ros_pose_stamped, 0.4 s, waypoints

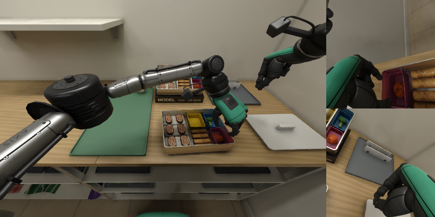R 490 -340 204, 1 1 -100, 96 -27 0, 0, tips 14 38 124, 18 49 125, 6 44 71, -10 41 64, -22 39 57. L 398 -220 82, 13 -22 -97, 85 52 0, 26, tips 15 -19 125, 15 -75 125, 7 -43 74, -10 -41 66, -21 -39 60. Base. Head 0 34. Camera 153 -1 400, 74 0 -67, -1 -100 0
right_pose: {position: {x: 0.4896, y: -0.3395, z: 0.2036}, orientation: {x: -0.796, y: -0.606, z: -0.004, w: 0.001}}
right_gripper: {position: 0.0000}
right_thumb: {thumb_x: 0.0144, thumb_y: 0.0377, thumb_z: 0.1240}
right_index: {index_x: 0.0180, index_y: 0.0492, index_z: 0.1250}
right_middle: {middle_x: 0.0061, middle_y: 0.0436, middle_z: 0.0715}
right_ring: {ring_x: -0.0097, ring_y: 0.0406, ring_z: 0.0637}
right_little: {little_x: -0.0217, little_y: 0.0392, little_z: 0.0572}
left_pose: {position: {x: 0.3975, y: -0.2199, z: 0.0820}, orientation: {x: 0.484, y: 0.866, z: -0.063, w: 0.113}}
left_gripper: {position: 0.0256}
left_thumb: {thumb_x: 0.0149, thumb_y: -0.0185, thumb_z: 0.1245}
left_index: {index_x: 0.0149, index_y: -0.0748, index_z: 0.1252}
left_middle: {middle_x: 0.0065, middle_y: -0.0434, middle_z: 0.0741}
left_ring: {ring_x: -0.0101, ring_y: -0.0406, ring_z: 0.0656}
left_little: {little_x: -0.0212, little_y: -0.0389, little_z: 0.0598}
base: {forward: 0.0000, left: 0.0000, turn_left: 0.000}
head: {pan: -0.006, tilt: 0.591}

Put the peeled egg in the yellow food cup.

right_pose: {position: {x: 0.4896, y: -0.3392, z: 0.2038}, orientation: {x: -0.796, y: -0.606, z: -0.004, w: 0.000}}
right_gripper: {position: 0.0003}
right_thumb: {thumb_x: 0.0145, thumb_y: 0.0418, thumb_z: 0.1230}
right_index: {index_x: 0.0178, index_y: 0.0505, index_z: 0.1251}
right_middle: {middle_x: 0.0060, middle_y: 0.0436, middle_z: 0.0714}
right_ring: {ring_x: -0.0097, ring_y: 0.0406, ring_z: 0.0636}
right_little: {little_x: -0.0215, little_y: 0.0392, little_z: 0.0571}
left_pose: {position: {x: 0.4201, y: -0.1475, z: 0.1329}, orientation: {x: 0.292, y: 0.949, z: -0.079, w: 0.089}}
left_gripper: {position: 0.0259}
left_thumb: {thumb_x: 0.0150, thumb_y: -0.0183, thumb_z: 0.1245}
left_index: {index_x: 0.0149, index_y: -0.0745, index_z: 0.1252}
left_middle: {middle_x: 0.0065, middle_y: -0.0435, middle_z: 0.0743}
left_ring: {ring_x: -0.0102, ring_y: -0.0406, ring_z: 0.0651}
left_little: {little_x: -0.0208, little_y: -0.0388, little_z: 0.0599}
base: {forward: -0.0001, left: 0.0001, turn_left: 0.000}
head: {pan: -0.005, tilt: 0.590}
